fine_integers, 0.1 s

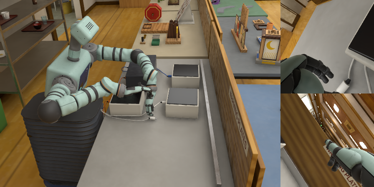R 544 -267 222, 57 -3 -82, 81 19 56, 0, tips 54 81 67, 19 67 88, 4 70 93. L 550 -108 51, 18 5 -98, 12 99 7, 28, tips 13 -19 105, 20 -59 106, 5 -60 105. Base. Camera 701 -1369 934, -14 85 -51, 99 13 -6
54416,-26737,22198,16703,20036,4866,0,5420,8079,6662,1940,6721,8821,357,7026,9284,54954,-10755,5067,1870,29570,870,2781,1283,-1902,10467,2014,-5923,10550,490,-5962,10503,0,0,0

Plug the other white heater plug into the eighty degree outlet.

54413,-26710,22215,16693,20030,4865,0,5428,8073,6664,1938,6735,8825,360,7041,9289,54906,-10891,2707,1729,29598,829,2793,1215,-1883,10412,2020,-5941,10554,491,-5956,10506,0,-11,-1
